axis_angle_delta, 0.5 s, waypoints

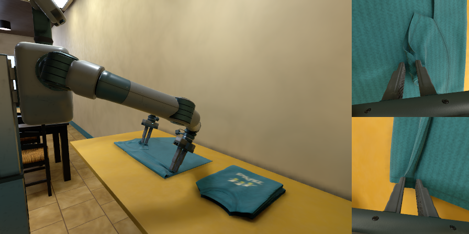R 565 -248 830, -52 0 -85, 85 -1 -52, 24. L 676 239 831, -35 0 -94, -94 1 35, 24. Base. Camera -56 -977 1293, 64 75 -18, 76 -64 3

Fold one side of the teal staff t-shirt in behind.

right position: 5.6 0.0 -0.5; rotation: 0.00 -1.00 0.00 25.3
left position: 6.7 0.6 -0.4; rotation: 0.00 -1.00 0.00 20.2
base: 0.0 0.0 0.0
